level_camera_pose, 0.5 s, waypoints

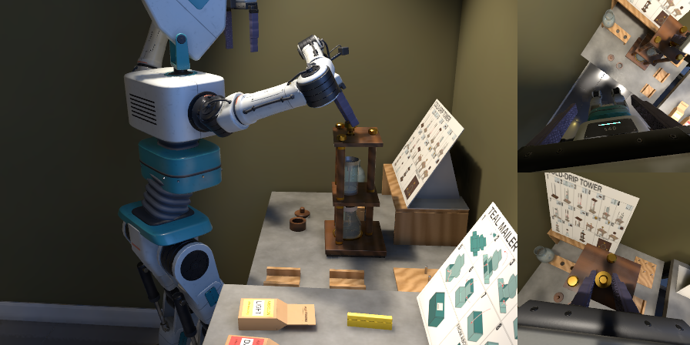R 272 416 1589, 50 86 8, 16 0 -99, 38. L -63 205 1772, 0 100 0, 61 0 -79, 128. Base. Camera 1555, -1 34 94, 100 3 0
R568604647550586508516500401038 L484551693500600500561500421128 B500500500

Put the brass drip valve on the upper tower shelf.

R568607647549587508516500401029
